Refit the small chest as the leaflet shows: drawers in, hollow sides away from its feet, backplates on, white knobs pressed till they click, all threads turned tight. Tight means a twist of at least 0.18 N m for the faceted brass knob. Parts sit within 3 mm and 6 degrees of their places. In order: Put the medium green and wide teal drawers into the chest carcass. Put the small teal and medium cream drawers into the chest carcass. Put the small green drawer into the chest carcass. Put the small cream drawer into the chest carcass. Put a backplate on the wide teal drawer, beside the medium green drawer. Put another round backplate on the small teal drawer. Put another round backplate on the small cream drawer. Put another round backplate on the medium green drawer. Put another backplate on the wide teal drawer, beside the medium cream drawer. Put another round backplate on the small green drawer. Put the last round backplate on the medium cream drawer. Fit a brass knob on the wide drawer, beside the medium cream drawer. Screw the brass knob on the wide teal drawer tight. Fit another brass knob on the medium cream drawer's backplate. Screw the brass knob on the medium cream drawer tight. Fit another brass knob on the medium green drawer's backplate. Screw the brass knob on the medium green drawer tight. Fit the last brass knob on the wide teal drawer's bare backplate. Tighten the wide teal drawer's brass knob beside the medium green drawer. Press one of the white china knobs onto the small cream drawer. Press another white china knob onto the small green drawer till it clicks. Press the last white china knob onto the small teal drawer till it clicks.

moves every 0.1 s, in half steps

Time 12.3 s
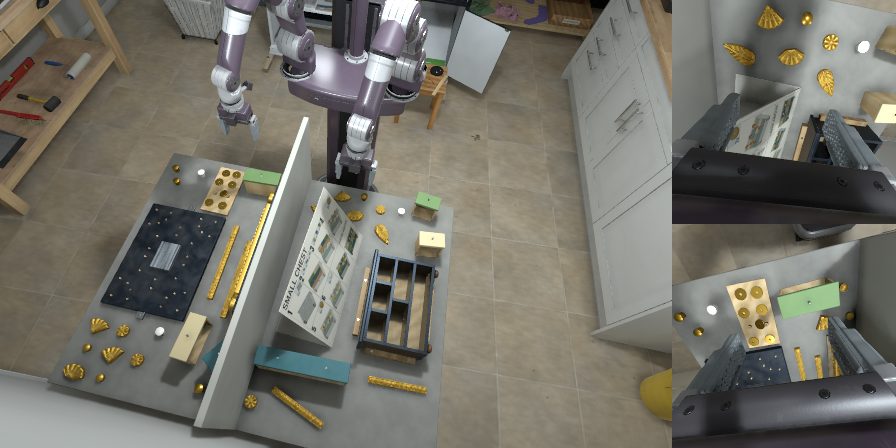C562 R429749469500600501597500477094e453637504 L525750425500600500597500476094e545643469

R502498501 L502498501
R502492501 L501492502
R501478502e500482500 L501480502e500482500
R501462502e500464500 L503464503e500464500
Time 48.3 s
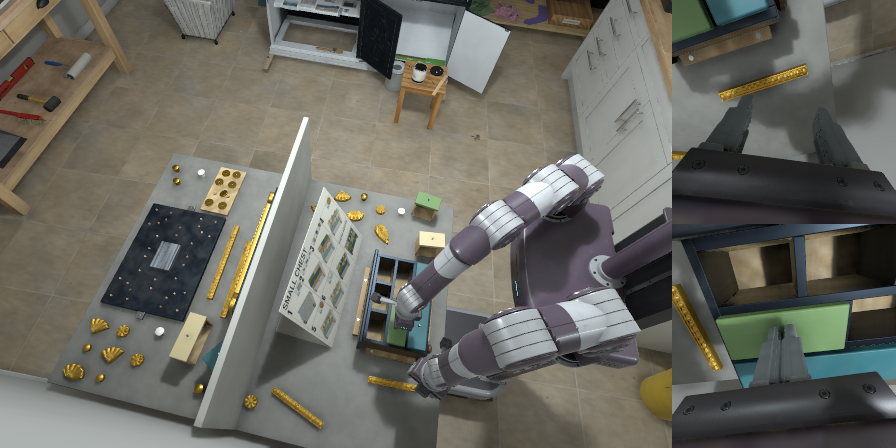C562 R559793322503600501515499599005e595681347 L569783276500600500578500438068e581657281

hold
R502498502
R502498502500500500525 L502498502500500500462
hold
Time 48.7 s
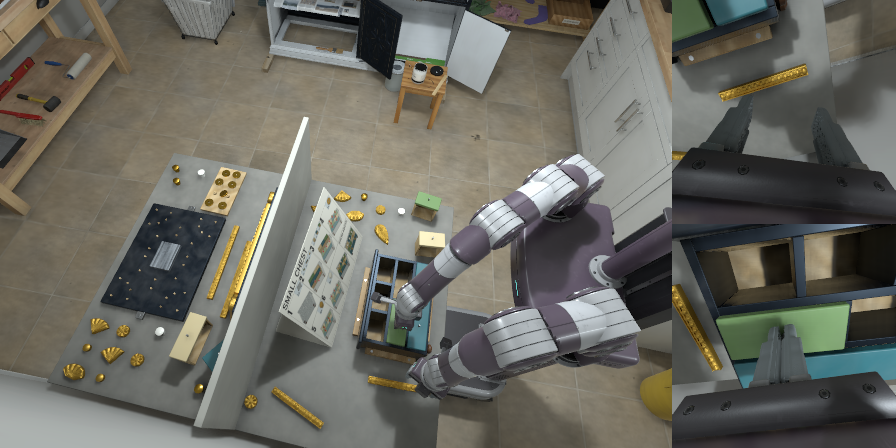C562 R559793323503600500515499599015e595681347 L569783276500600500578500438054e581657281

L502498502
hold
R502494502 L502498502500504500500
R494474501500506502500 L502498502500522500500
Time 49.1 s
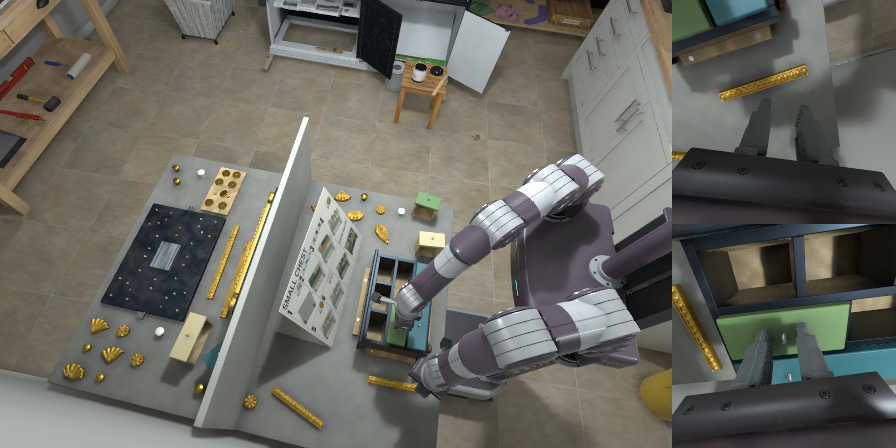C562 R559792322503600501515499599030e595681347 L569783276500600500578500437030e581657281

R482454504500516502500 L502500502500538500500
R458454504499538504500 L502500502500530500500
R444468505499556504500
R456482505498542502500 L500498502500502502500
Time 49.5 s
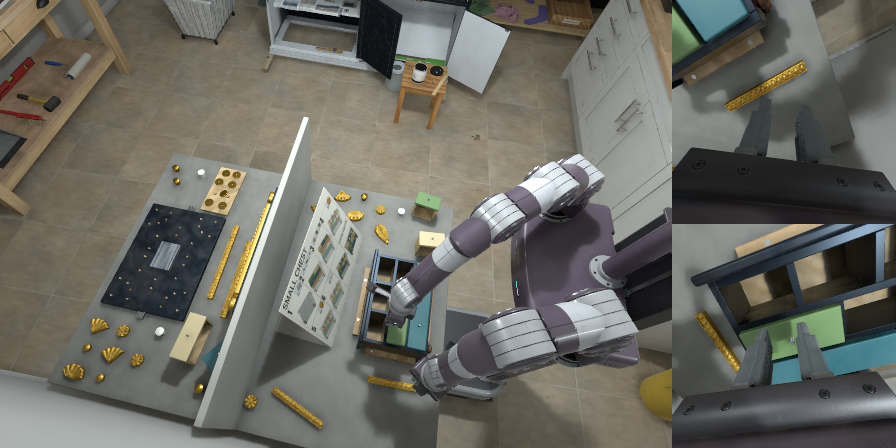C562 R551784323500600500539500592030e594678349 L569784276500600500565500424030e580657280

hold
R500498502500502502500 L502498502500500500500
hold
hold
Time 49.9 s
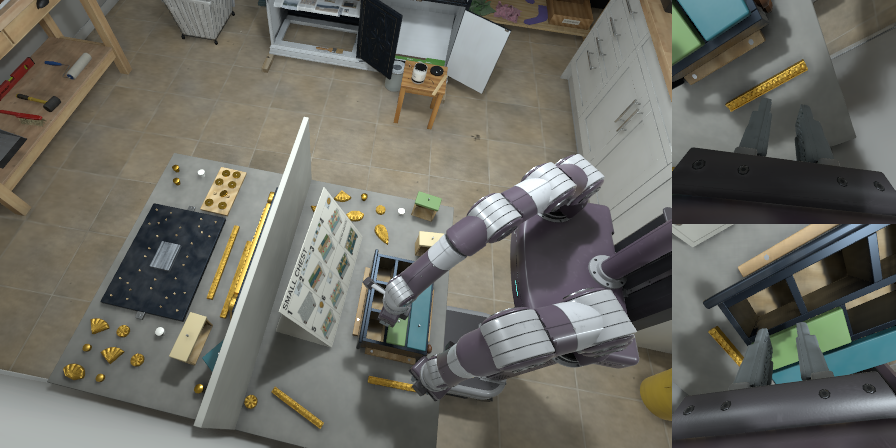C562 R549784323500600500545500589030e593679349 L568784276500600500564500424030e580657280

hold
hold
L503496504
L503496505
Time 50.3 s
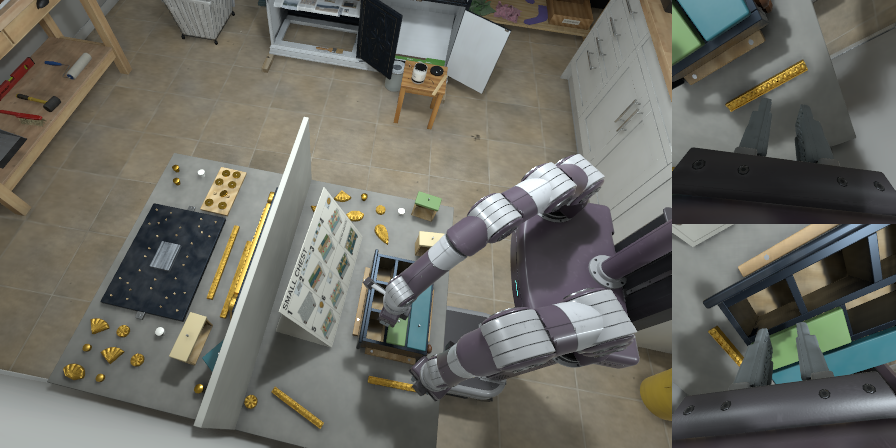C562 R549784323499600500545500589030e593679349 L568784277500600500564500424030e580657280

hold
hold
hold
B499498500
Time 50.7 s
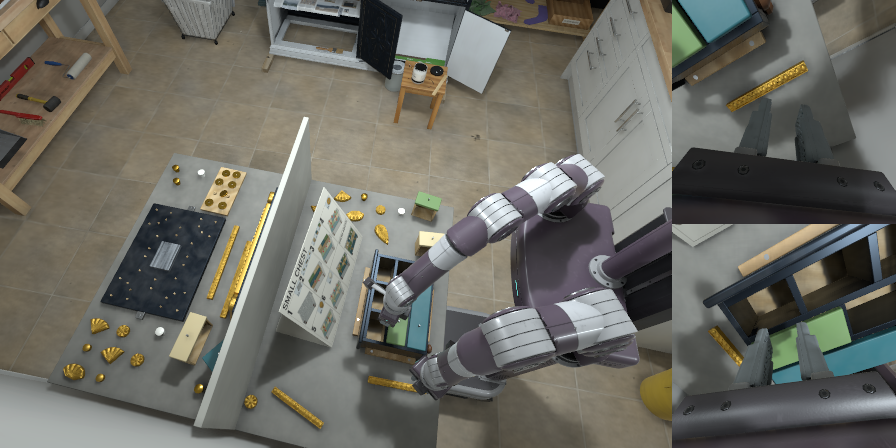C562 R549784323499600500545500589030e593679349 L569783277500600500564500424030e580657281

B497494501
B495487503
B492479504
R505496505 B489471506
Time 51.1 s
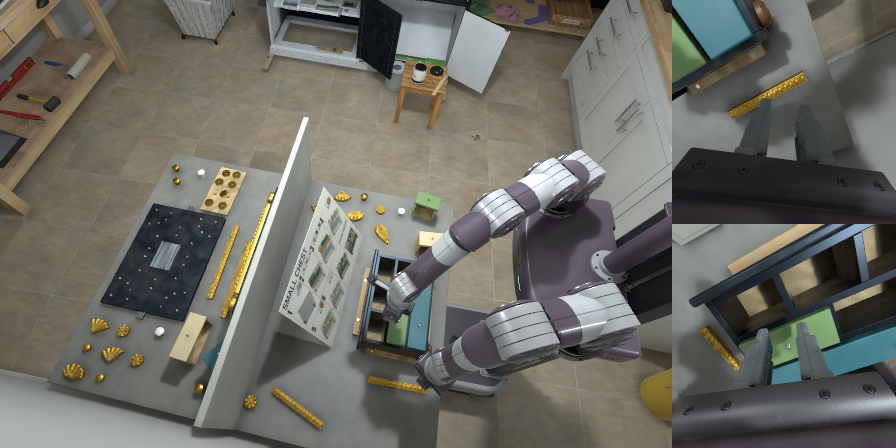C562 R553784328500600500544500590030e596678353 L573784281500600500565500424030e584657285

B487465507
B485459508
B482453509
B480448510
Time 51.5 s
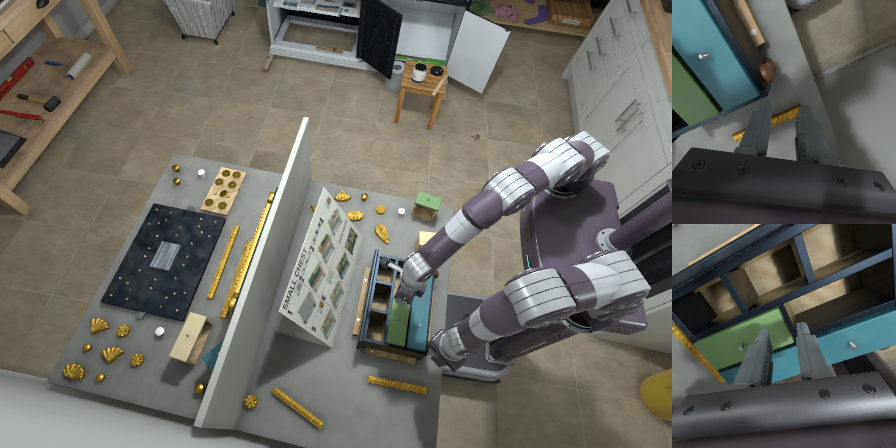C562 R563784341500600500542500591030e605678367 L584783296500600500567500426030e594657298

B479443511
B478439512
B476436513
B475433513
